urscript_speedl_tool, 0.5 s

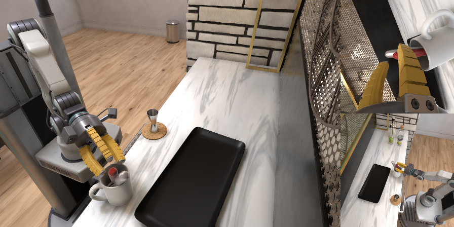R -162 429 340, 63 25 -73, -14 97 21, 44. Camera 1489, -2 62 78, 100 3 0

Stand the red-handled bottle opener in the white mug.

speedl(in_tool([-0.004, -0.097, -0.047, -0.35, 0.01, 0.00]), a=5)
rq_move(43)
